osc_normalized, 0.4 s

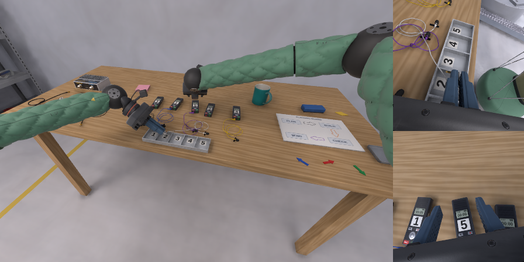R 932 78 74, 73 5 -68, 7 -100 0, 57. L 651 192 56, -13 -79 -61, -99 13 4, 4. Camera 148 11 478, 77 6 -64, 8 -100 0

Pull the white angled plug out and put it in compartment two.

[0.000, 0.001, 0.000, 0.000, 0.000, 0.000, -0.04, 0.000, 0.002, -0.080, 0.000, 0.000, 0.000, 0.99]
